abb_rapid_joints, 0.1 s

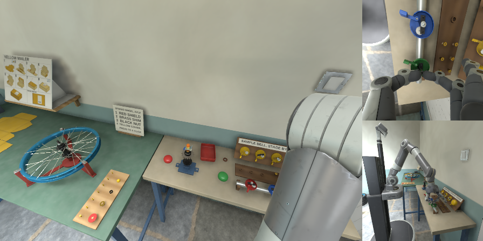R joints -6 22 -54 122 25 50 -82, 438 -289 78, 19 -1 -98, 98 -6 19, 3, tips 0 -15 158, 30 101 173, 0 11 160, -30 100 174. Torso joints 653. Base. Camera 24 175 735, 76 17 -62, 22 -98 0
MoveAbsJ [-6.3,22.0,-54.3,122.0,25.3,49.8,-82.4], vmax, fine, tool0;
g_MoveTo 3.0;
Set_thumb [0.0,-15.5,157.5];
Set_index [30.3,101.2,173.2];
Set_middle [0.0,10.8,160.1];
Set_ring [-30.3,100.0,174.0];
Set_torso [653.2];
Set_base [0.0,0.0,0.0];

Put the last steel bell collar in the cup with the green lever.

MoveAbsJ [-6.0,22.3,-54.0,122.0,25.7,49.6,-82.7], vmax, fine, tool0;
g_MoveTo 0.0;
Set_thumb [0.0,-13.1,156.3];
Set_index [30.3,100.9,173.4];
Set_middle [0.0,6.5,158.0];
Set_ring [-30.3,99.7,174.2];
